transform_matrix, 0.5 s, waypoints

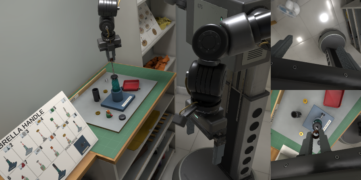R 476 -343 300, -1 -21 -98, -100 7 0, 17. L 454 442 382, 0 0 -100, 0 -100 0, 110. Base. Camera 757 845 902, -26 -79 -56, -92 37 -10
right matrix: -0.073 -0.997 -0.013 0.476 -0.976 0.074 -0.207 -0.343 0.207 -0.003 -0.978 0.300; gripper: 0.017
left matrix: 1.000 0.001 0.000 0.454 0.001 -1.000 0.000 0.442 0.000 0.000 -1.000 0.382; gripper: 0.110
base: 0.000 0.000 0.000

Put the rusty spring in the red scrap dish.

right matrix: -0.073 -0.997 -0.015 0.423 -0.975 0.074 -0.207 -0.388 0.208 0.000 -0.978 0.292; gripper: 0.013
left matrix: 1.000 0.001 0.000 0.453 0.001 -1.000 0.000 0.441 0.000 0.000 -1.000 0.382
